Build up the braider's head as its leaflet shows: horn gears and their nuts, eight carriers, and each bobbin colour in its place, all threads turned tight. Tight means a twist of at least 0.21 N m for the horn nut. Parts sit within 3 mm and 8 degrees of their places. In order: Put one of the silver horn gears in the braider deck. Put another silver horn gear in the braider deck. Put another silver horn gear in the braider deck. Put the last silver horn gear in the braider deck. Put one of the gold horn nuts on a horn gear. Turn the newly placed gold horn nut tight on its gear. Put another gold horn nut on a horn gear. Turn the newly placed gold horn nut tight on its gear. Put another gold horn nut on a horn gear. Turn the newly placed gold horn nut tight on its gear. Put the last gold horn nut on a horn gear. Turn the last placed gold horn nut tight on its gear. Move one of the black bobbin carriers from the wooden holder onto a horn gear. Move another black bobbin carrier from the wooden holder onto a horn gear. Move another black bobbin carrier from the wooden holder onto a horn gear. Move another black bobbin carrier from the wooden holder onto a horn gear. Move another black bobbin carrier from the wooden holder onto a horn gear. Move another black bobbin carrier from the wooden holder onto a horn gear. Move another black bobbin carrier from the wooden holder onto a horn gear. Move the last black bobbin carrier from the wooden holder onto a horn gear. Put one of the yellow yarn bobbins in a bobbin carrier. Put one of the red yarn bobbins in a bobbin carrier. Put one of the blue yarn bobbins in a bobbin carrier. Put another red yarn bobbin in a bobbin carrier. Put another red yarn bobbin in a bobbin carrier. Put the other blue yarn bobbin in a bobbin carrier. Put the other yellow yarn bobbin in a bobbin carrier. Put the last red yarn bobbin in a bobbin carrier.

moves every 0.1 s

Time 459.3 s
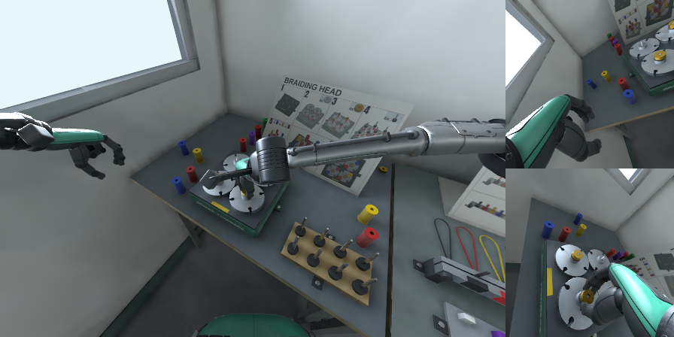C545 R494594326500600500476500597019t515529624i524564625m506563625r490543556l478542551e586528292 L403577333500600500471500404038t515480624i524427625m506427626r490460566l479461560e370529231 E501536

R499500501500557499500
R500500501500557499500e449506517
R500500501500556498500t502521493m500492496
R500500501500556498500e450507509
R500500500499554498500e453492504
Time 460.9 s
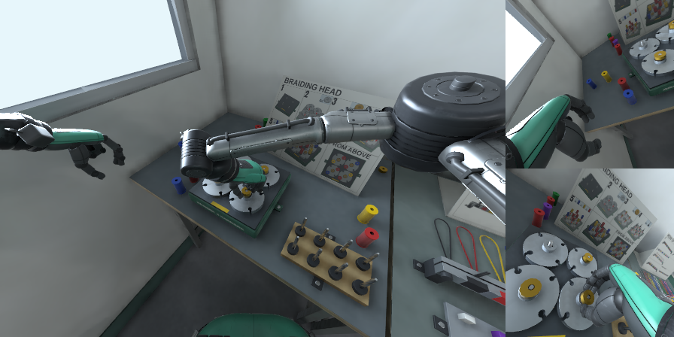C545 R494594326500600500580500561024t513527624i524565625m506565625r490543556l478542551e556527300 L403577333500600500471500404038t515480624i524427625m506427626r490460566l479461560e370529230 E501536

R501500500500453500500t500495500i500506500m500506500r500498502l500499501e535484495
R501499499500446500500t501496500m500506500r500498506l501498505
R501499499500446501500m500503500r500500505l500499504
R501500499499445501500r500500503l500499503e548494486
R501500499499445501500t501500500r500500502l500500502
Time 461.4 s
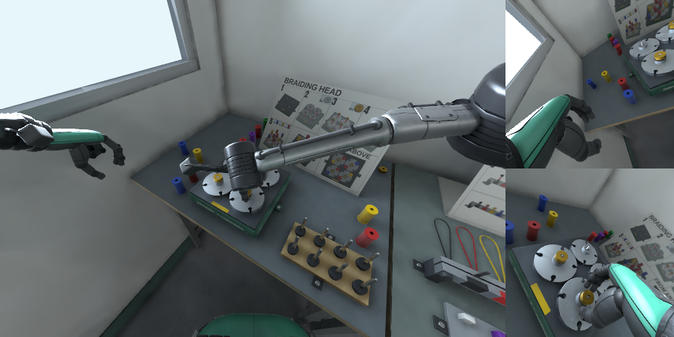C545 R494594326501600500501500600034t514522624i524571625m506571625r490541561l478540555e576522295 L403577333500600500471500404038t515480624i524427625m506427626r490460566l479461560e370529230 E501536

R500499499500445501500r500500502e542498482
R500499500500448502500r500500502l501500502
R501499500499452501500r500500502e523492486
R501500500499456501500r500500502l500500502e514490490
R500499501500460502500r500500502l500500502
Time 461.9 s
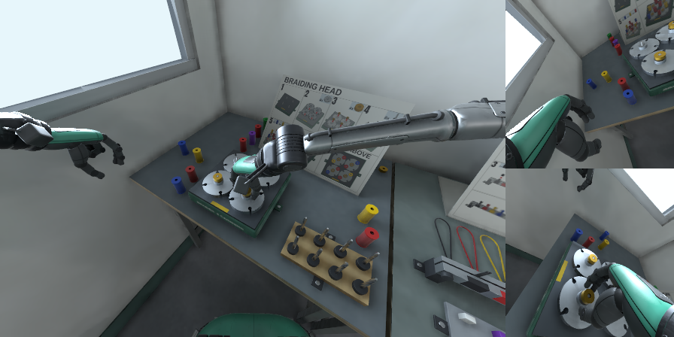C545 R494594326502600500424501565034t515522624i524571625m506571625r490541564l478540558e590519288 L403577333500600500471500404038t515480624i524427625m506427626r490460566l479461560e369529230 E501536

R500499501500462502500
R500499502500463501500r500499501e505527502
R500499501499460501500r500499501e502547505
R500501500499456501500e493550508
R501501500499452501500
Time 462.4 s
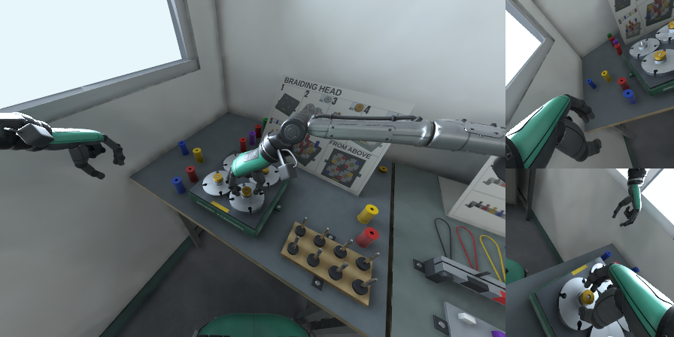C545 R494594326501600500400501502034t515522624i524571625m506571625r490540566l478540559e591534289 L403577333500600500471500404038t515480624i524427625m506427626r490460566l479461560e369529230 E501536

R500499501500448500500
R499499500500446500500
R499500500500445500500e452507518
R499500500500456500500
R499499500500476500500
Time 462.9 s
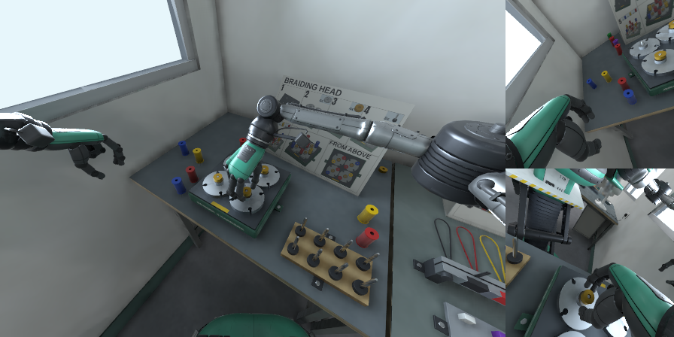C545 R494594326499600500435500424034t515522624i524571625m506571625r490540566l478540559e574541297 L403577333500600500471500404038t515480624i524427625m506427626r490460566l479461560e370529230 E501536

hold
hold
R501500500500500499500
hold
hold
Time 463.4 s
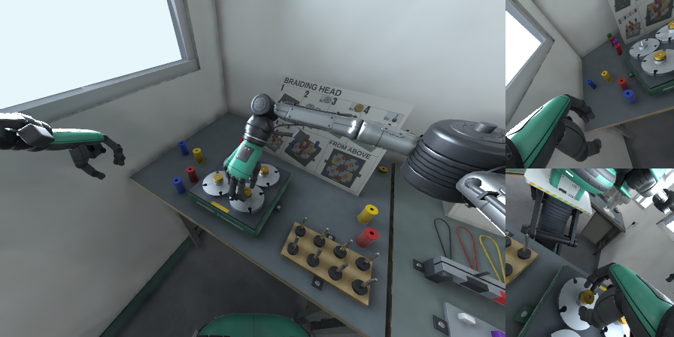C545 R494594326500600500440500420034t515522624i524571625m506571625r490540566l478540559e571541297 L403577334500600500471500404038t515480624i524427625m506427626r490460566l479461560e370529230 E501536

Rt500503500i500497500m500498500
Rt500508500i500491500m500492500
Rt500510500i500494500m500490500
Rt500504500i499494500m500495500
Ri499498500m500499500
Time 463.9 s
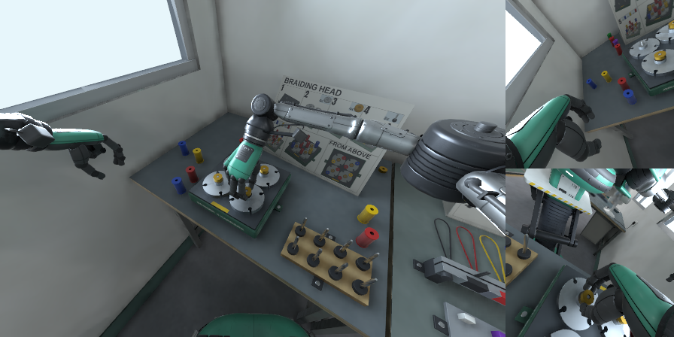C545 R494594326500600500440500420022t515528625i524565626m506565626r490540566l478540559e571541297 L403577334500600500471500404038t515480624i524427625m506427626r490460566l479461560e370529231 E501536

Rt501511496i499493498m500495497r500500499l501500499
Rt502521493i498489496m500490495r500500497l501500497
Rt502519494i499490497m500491496
R500499500500504500500t502519494i498490497m500491497r500500497
R500499500500521500500r500500497l501501498
R501500500500541500500l501501498e539495488
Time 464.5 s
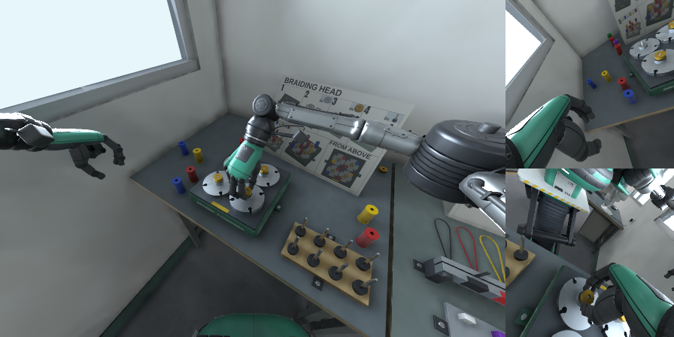C545 R494595326501600500432500427019t515530624i524563625m506564625r490540562l479540556e574541297 L403577333500600500471500404038t515480624i524427625m506427626r490460566l479461560e370529230 E501536

R501500500501553500500r500500497l500500498
R501500500501555500500t502519494m500491496r500501497l500500498
R500500500500552500500t502521493i498488496m500489496l500500498e534482483
R500500500500549500500t503523492i498487496m499488495r500501497l500501498
R500500500500546500500t503524491r500501498l500501498
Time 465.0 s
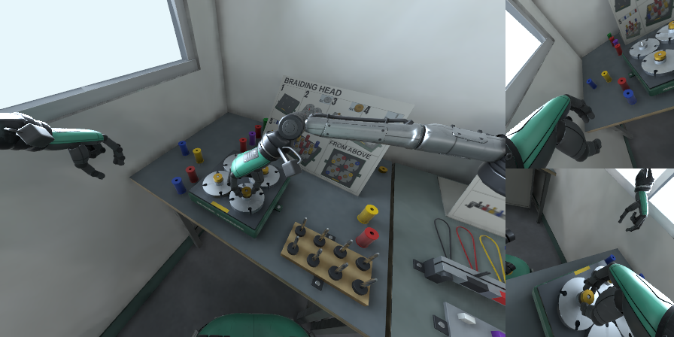C545 R494595326501600500400501499019t515530624i524563625m506564625r490541559l479540553e592534289 L403577334500600500471500404038t515480624i524427625m506427626r490460566l479461560e370529230 E501536

R500500500500543500500
R500500500500542500500t503523492i498488496m500490496r500501499l500501499e502488498
R500500499500543500500
R500500500501546500500t502521493r500501499
R500500500500549499500
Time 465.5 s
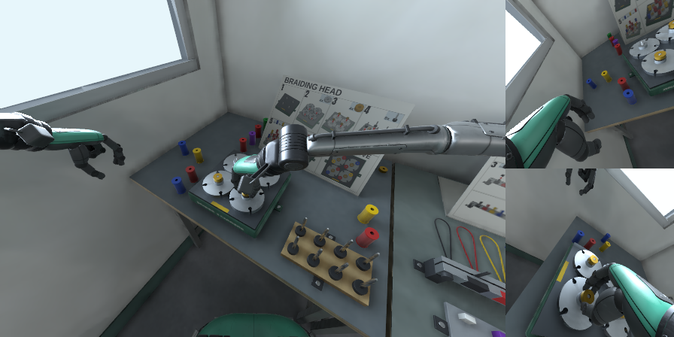C545 R494594326500600500432500573018t514530624i525563625m505563625r490542556l478542551e593528288 L403577333500600500471500404038t515480624i524427625m506427626r490460566l479461560e370529230 E501536

R500500500500552499500e471502516
R500500501500555499500t503520493i497489496m500491496r499501500
R500500501501556499500e452502520
R500500501500557499500t503520494
R500499500500556498500
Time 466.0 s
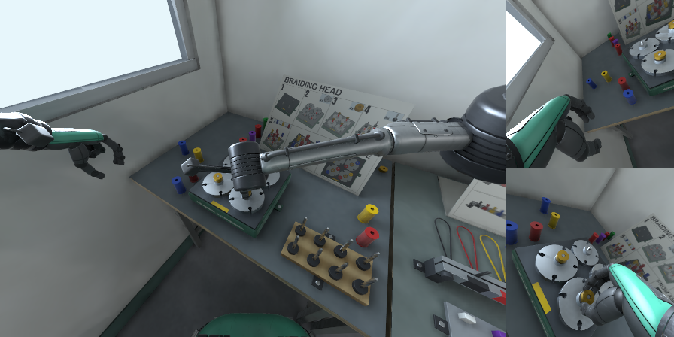C545 R494594326499600500508500600018t514530624i524563625m505563625r490543556l478542551e575530297 L403577333500600500471500404038t515480624i524427625m506427626r490460566l479461560e370529231 E501536

R500499500499556498500t503522493e449507510
R500500499499556498500e449490506
R500500499500545499500e459481502
R500499499500525499500
hold
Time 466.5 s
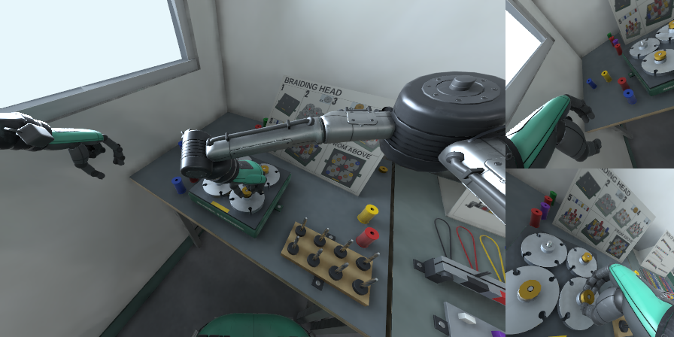C545 R494594326500600501582500557018t514530624i524563625m505564625r489543556l478542551e555528300 L403577333500600500471500404038t515480624i524427625m506427626r490460566l479461560e370529230 E501536

Rt503514496i499492498m501494498r500500499
hold
Rt502511497i499494498m500495498
R500500500500499499500t500504499i499498499m499498499r500500501
R500500500500498500500t499500500i499500500m499500500
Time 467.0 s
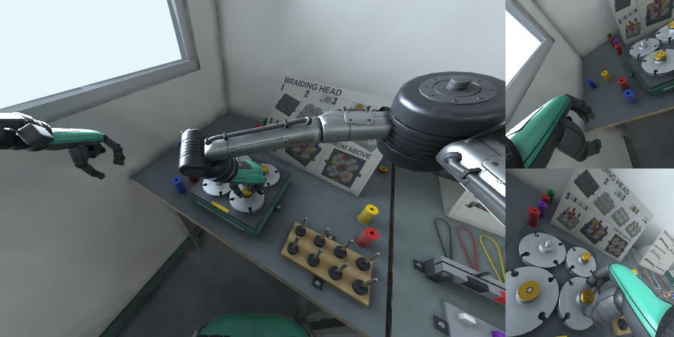C545 R494594326501600500582499557020t514529624i524564625m505564625r490543556l478542551e555528300 L403577333500600500471500404038t515480624i524427625m506427626r490460566l479461560e370529230 E501536

R500500500500497500500t500499500i499501500m500501500
R500500500500493500500t500498500i500502500m500502500
R501500500500477500500t500498500i500502500m500502500
R501499500500459500500t500494500i500506500m500506500r500500501l500499501e530484496
R501499500500448501500m501506500r500500503l500500503
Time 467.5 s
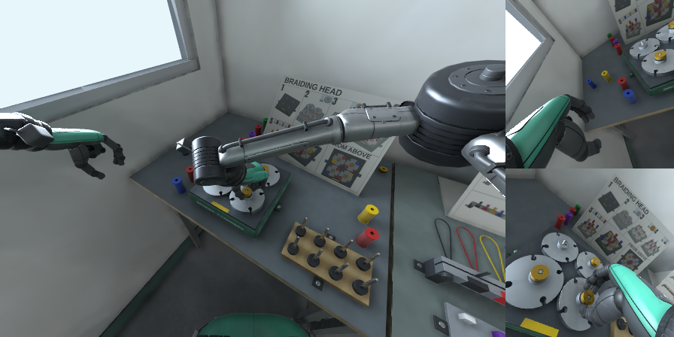C545 R494594326501600500554499584030t514524624i524569625m505569625r490543557l478541552e561525299 L403577333500600500471500404038t515480624i524427625m506427626r490460566l479461560e370529230 E501536

R501499499499446501500m501504500r500498506l500499504
R501500499499446501500t501499500r500499504l501498506e548490487
R500500500500445501500r500500503
R500499500500445501500r500500502l500500502
R501500499500446501500r500500502l500500502e538501483
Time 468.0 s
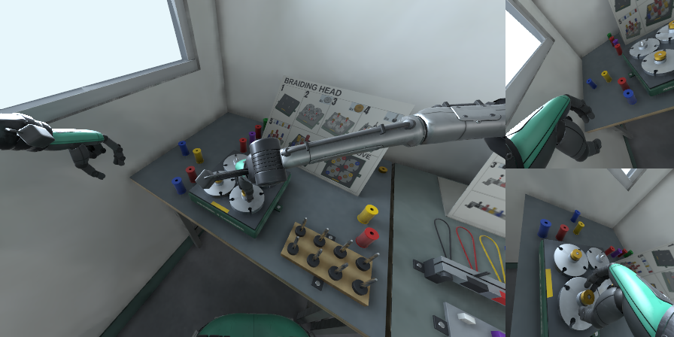C545 R494595326501600500463501593035t515522624i524571625m506572625r490542563l478540558e583521293 L403577334500600500471500404038t515480624i524427625m506427626r490460566l479461560e370529230 E501536

R501499500500451501500r500500502
R501500500500455501500r500500502l501499502e516491489
R500499501499458501500
R500498501499461502500r500499501
R500498501500463502500
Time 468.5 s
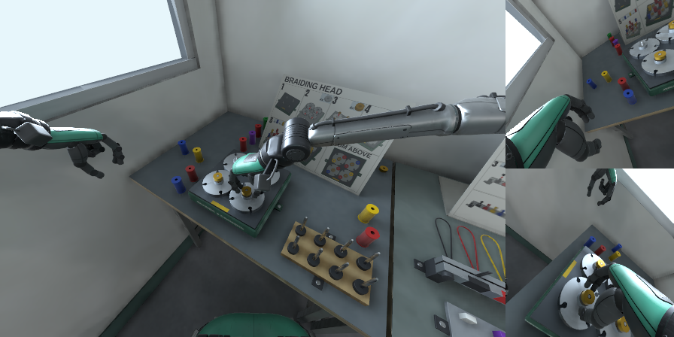C545 R494594326501600500410501543035t515522624i524571625m506572625r490541566l479539560e591518288 L403577333500600500471500404038t515480624i524427625m506427626r490460566l479461560e370529230 E501536

R500499501500462502500r500499501e506540503
R500500501499458501500e499552506
R501501501499454500500
R500500501500450500500
R500500500500447501500
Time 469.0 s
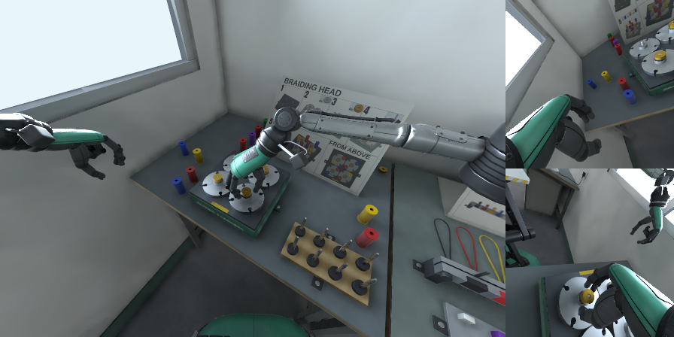C545 R494595326501600500405501468035t515522624i524571625m506572625r490540566l479539560e588537291 L403577334500600500471500404038t515480624i524427625m506427626r490460566l479461560e369529231 E501536

R499500500500445501500e457511518
R499500500500450500500
R499499500500468500500
hold
R501500500500498499500
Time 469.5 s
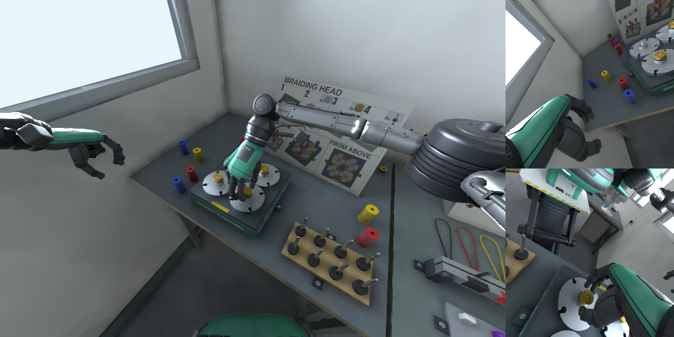C545 R494594326499600500438499422035t515522624i524571625m506572625r490540566l479539560e573541297 L403577333500600500471500404038t515480624i524427625m506427626r490460566l479461560e370529230 E501536

hold
Ri500499500
Rt500506500i500494500m500494500
Rt500511500i500490500m500489500
Rt500508499i499496499m500496499r500500499l500500499
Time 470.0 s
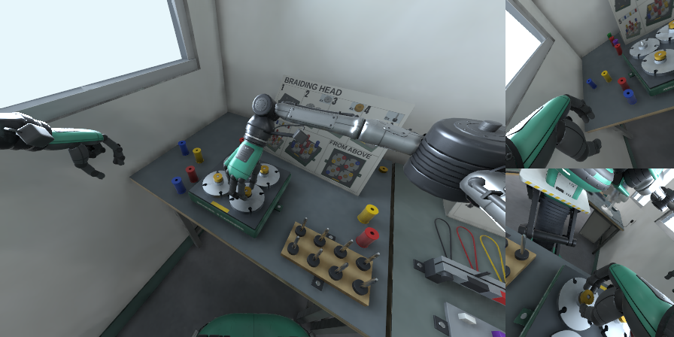C545 R494594326500600500438500422022t515528625i524564626m506565626r490540566l479539560e572540297 L403577333500600500471500404038t515480624i524427625m506427626r490460566l479461560e370529230 E501536

Rt500499500i500498500m500499500r500500499l501500500
Rt500505499i499497500m500497499
Rt501516495i499491498m500491497r500500498l500500498
Rt503527491i498486496m500486495r500500497l500500497
Rt503530489i498486495m499486494
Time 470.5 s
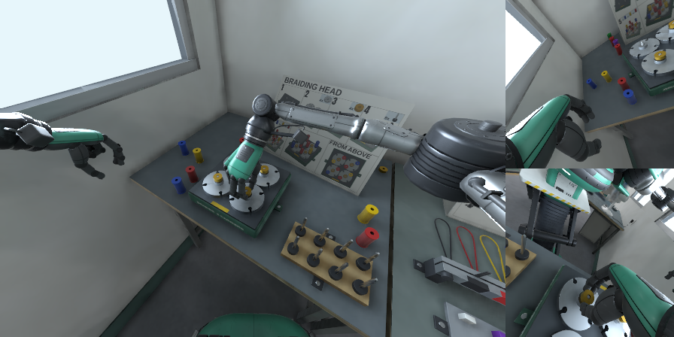C545 R494594326500600500438500422019t515529624i524562625m507564625r490540563l479539557e572540297 L403577333500600500471500404038t515480624i524427625m506427626r490460566l479461560e370529230 E501536

R500500500500513500500t503528489r500500497l501501497
R500500500501534499500t502526490r500500497e532496490
R501500500501550499500t502525491i498488496m500488495l501501498
R501500500500555500500t501523492r500500497l500500498e544487482
R500500500500553501500t501522492i498489496l500500498
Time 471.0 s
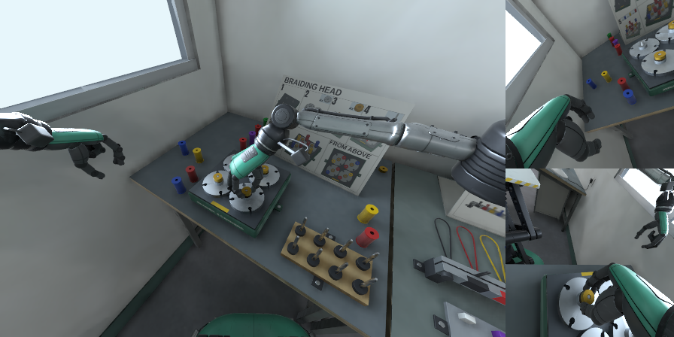C545 R494594326501600500402501478018t515530624i524562625m506564625r490540559l479540554e586538292 L403577333500600500471500404038t515480624i524427625m506427626r490460566l479461560e370529231 E501536

R500500500500549501500t502520493i498490497m500489496r500501497l500500498
R500500500500545500500t502519494l500501498
R500500500500542500500i498491497m499490496
R500500500500541500500t502519494r500501499
R501501500500541500500t502518494l500501499
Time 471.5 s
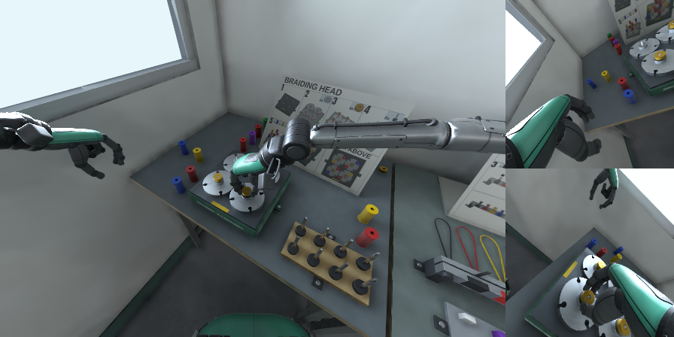C545 R494594326500600500410500544019t515529624i523563625m506564625r490541557l478541552e594528287 L403577333500600500471500404038t515480624i524427625m506427626r490460566l479461560e370529230 E501536

R500501500500543499500t502519494r500501499
R500500500500546499500t502520494i499490497r499501499
R500500501500550499500t502521493i499489496m500489496r499501499
R500500501501554499500
R500500500501556499500r500501500e458503519
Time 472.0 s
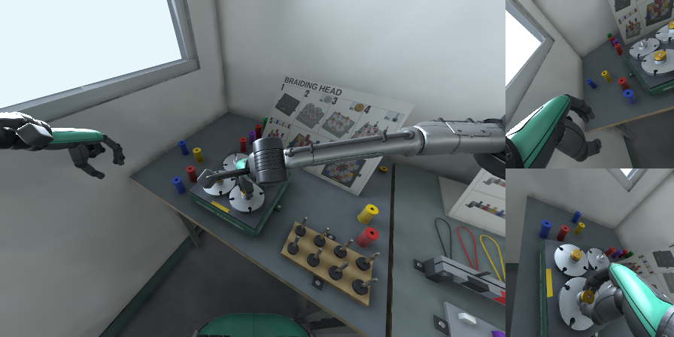C545 R494594326500600500480500598019t515530624i524562625m506564625r490542556l478542551e585528292 L403577333500600500471500404038t515480624i524427625m506427626r490460566l479461560e370529230 E501536

R500500500501556499500i498490497
R500500501500556499500e451506515
R501500500500556499500
R500500500500556499500e452502508
R500501500500553499500e453486504
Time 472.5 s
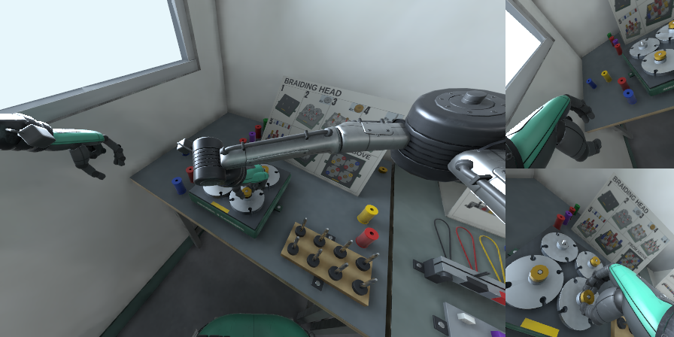C545 R494595326500600500569500572019t515529624i524562625m506564625r490543556l478542551e562532299 L403578334500600500471500404038t515480624i524427625m506427626r490460566l479461560e370529230 E501536

R500500499500536499500t501520494i498491497e468482501
R501500499500516500500
hold
hold
hold
Rt501511497i499495499m500495498
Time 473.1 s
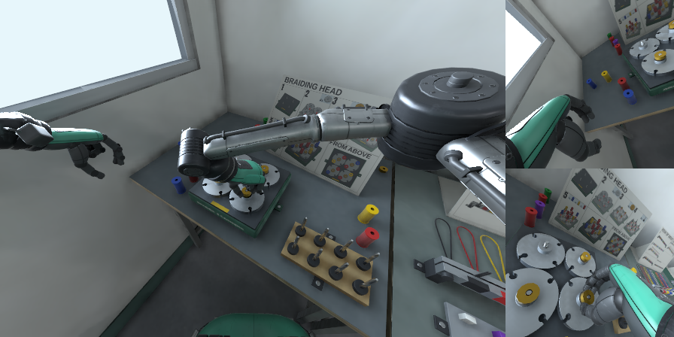C545 R494594326500600501584499554019t515529624i524562625m506564625r490543556l478542551e554527299 L403577333500600500471500404038t515480624i524427625m506427626r490460566l479461560e370529230 E501536

R500500499499498500500t500501500i500499500m500499500
R500500499499496500500t500499500i500501500m500501500
R500500500500492500500t500498500i500501500m500501500
R500500500500476500500t500498500i500502500m500502500
R500500500500459501500t500498500i500503500m500503500e530485496
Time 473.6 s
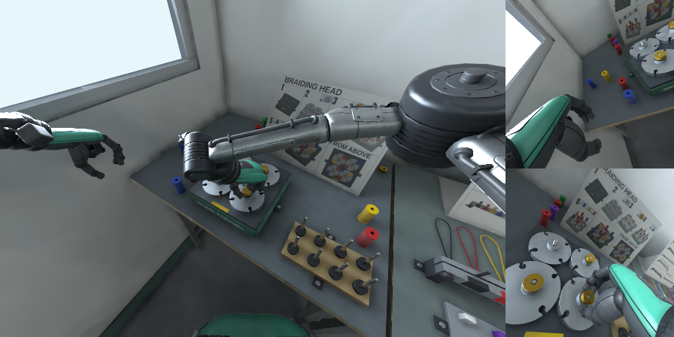C545 R494594326501600500569500572025t515526625i524565626m506566626r490543556l478542551e557526299 L403577333500600500471500404038t515480624i524427625m506427626r490460566l479461560e370529230 E501536

R501500500500449501500t500494500i500507500m500506500r500499502l500499501
R501499500500447501500t500496500r500500504l501498505
R501500499500446500500r500499504l500499504e547490488
R500499499500446501500r500498506l501498504
R500499500500446501500r500498505l501498503e546495483
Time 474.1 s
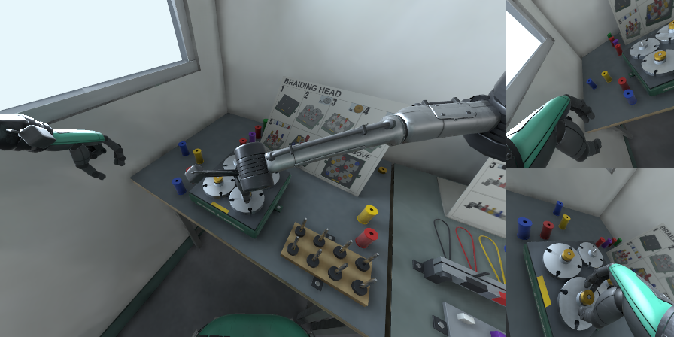C545 R494595326501600500485500599035t515522625i524571626m506572626r490541562l478539556e577521295 L403578334500600500471500404038t515480624i524427625m506427626r490460566l479461560e370529231 E501536

R501500500499446501500r500500503l501499503
R501499500500449501500r500500502e532497484
R501499500500452502500r500500502l500500501e520492487
R500498500500457502500l500500501
R500498501500462502500l500500501
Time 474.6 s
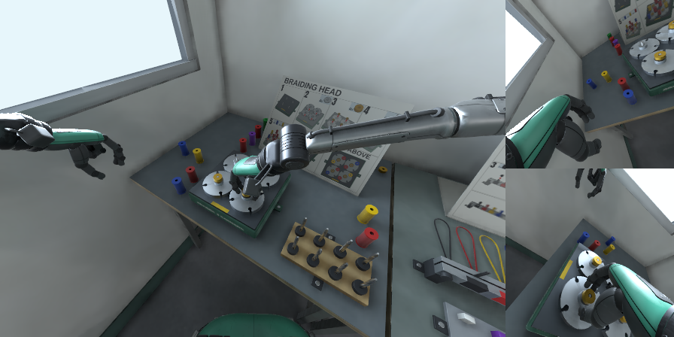C545 R494595326501600500417501555035t515522625i524571626m506572626r490541566l479539559e590518288 L403577334500600500471500404038t515480624i524427625m506427626r490460566l479461560e370529231 E501536

R500498502500465501500
R500499502500463501500e506535503
R500500501499459501500e502553506
R502501501499455501500
R501500500500451501500
